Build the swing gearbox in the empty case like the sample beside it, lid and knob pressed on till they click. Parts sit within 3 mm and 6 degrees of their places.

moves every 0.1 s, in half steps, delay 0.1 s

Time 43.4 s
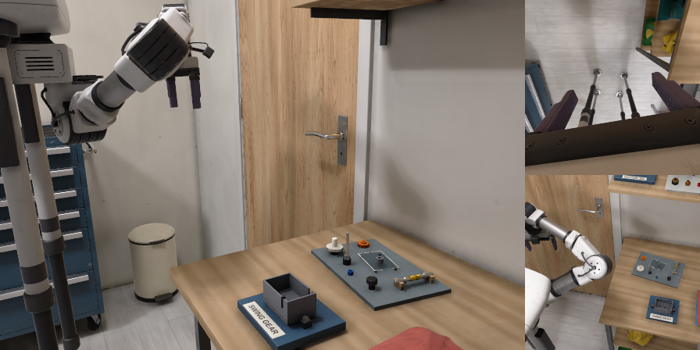C515 R446527543503600501567498425110e453492456

hold
E509500
E530499
E553497
E561497
E548497
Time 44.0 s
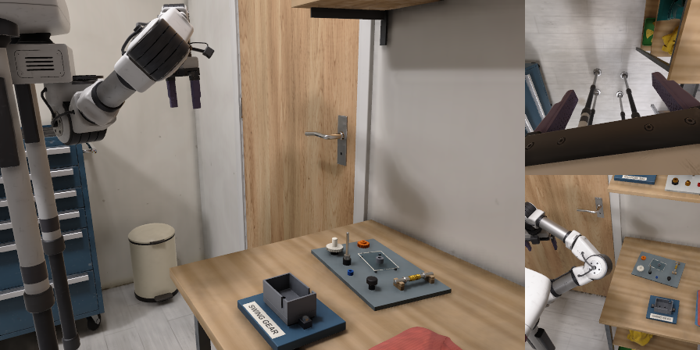C515 R446527543503600501567498425110e453492456

hold
hold
hold
hold
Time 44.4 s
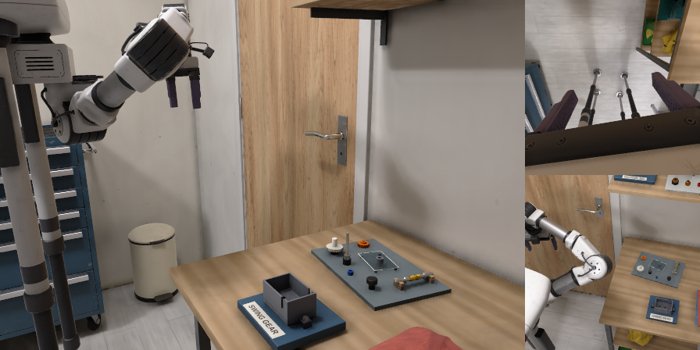C515 R446527543503600501567498425110e453492456

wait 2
E501500
E515493
E538481
E558471
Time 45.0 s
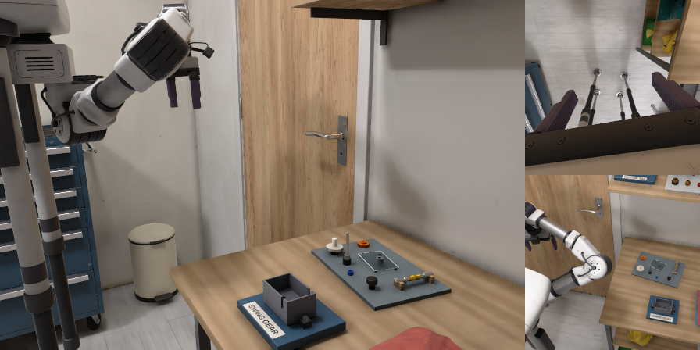C515 R446527543503600501567498425110e453492456

E560470
E543479
hold
hold
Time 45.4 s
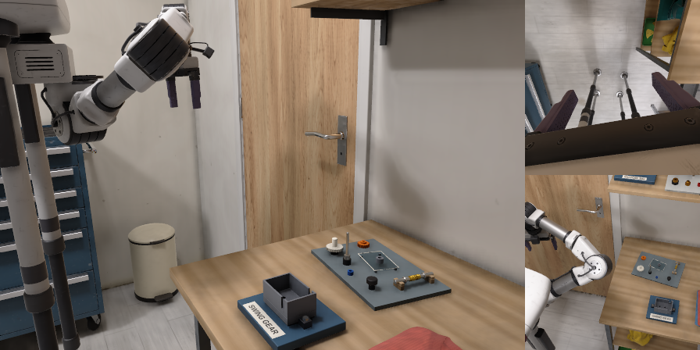C515 R446527543503600501567498425110e453492456

hold
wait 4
B501502497
B501506493
B502511489
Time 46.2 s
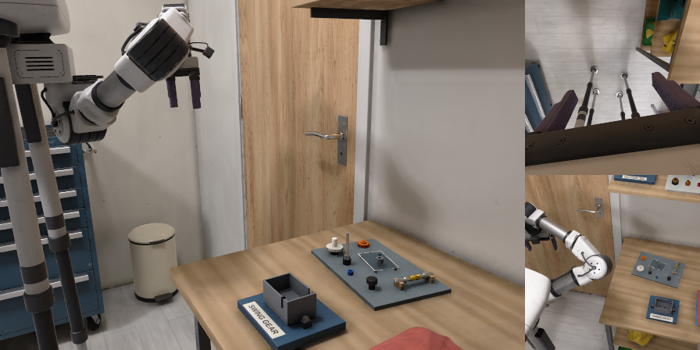C515 R446527543503600501566498425110e453492456

B503514485
B504518480
B505521475
B506525472
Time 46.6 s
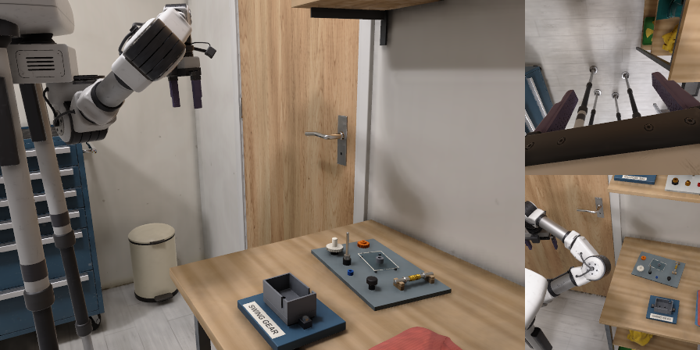C515 R448527544503600500563498423110e451492456

B507529468
B508532465
B509534461
B510537459
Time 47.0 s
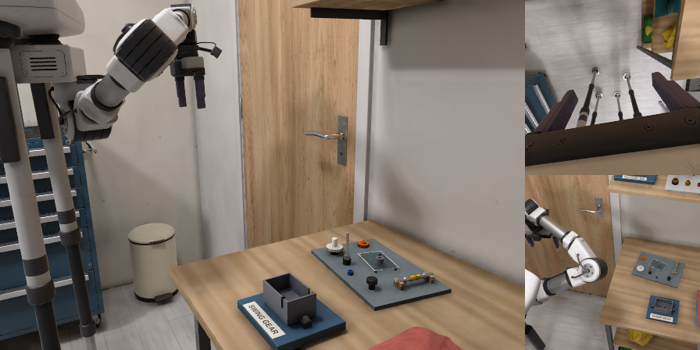C515 R451527545503600500556498417110e446492458

B510539456
B511541453
B511543451
B512545450
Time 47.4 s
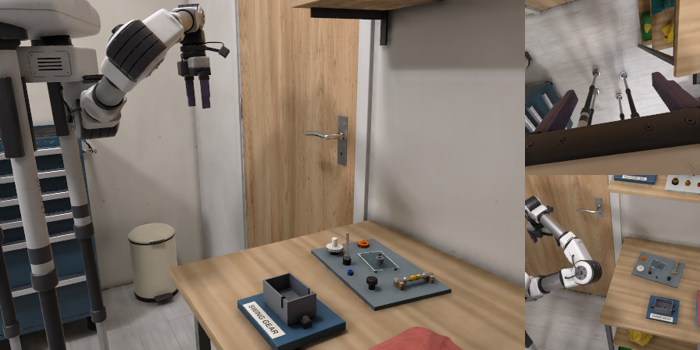C515 R456527546503600500546498411110e441492460

B512546449
B512547447
B512547446
B513547446
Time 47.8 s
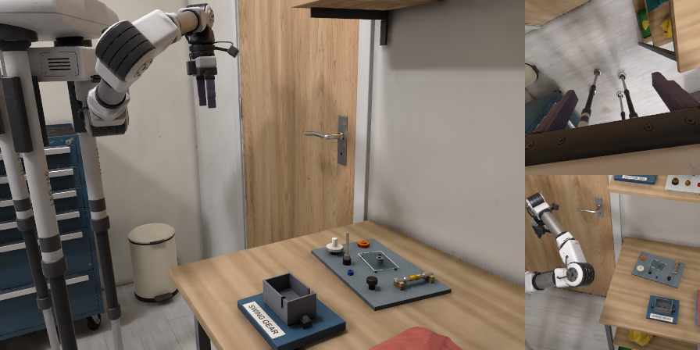C515 R462527547503600499532498405110e434492464

B513547447
B512547448
B512546449
B512545450
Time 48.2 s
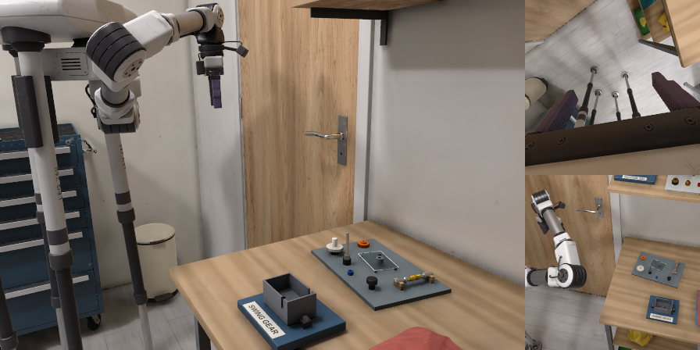C515 R468527546503600499518498402110e428492468

B512543451
B511541453
B510539455
B509537458
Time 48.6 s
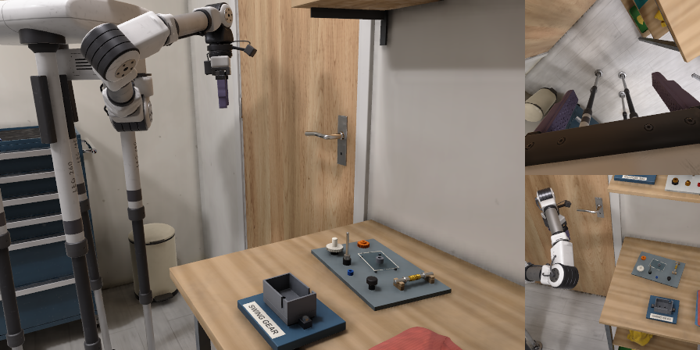C515 R474527545503600498504498400110e423492473

B508534461
B508532465
B507529468
B506525472
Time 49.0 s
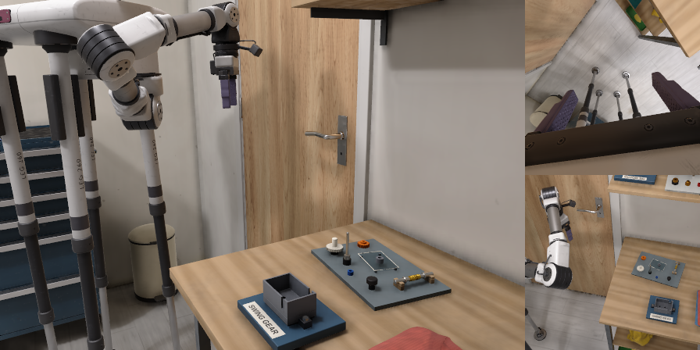C515 R478527543503600498493498400110e420492478

B505521476
B504518480
B503514484
B502510488
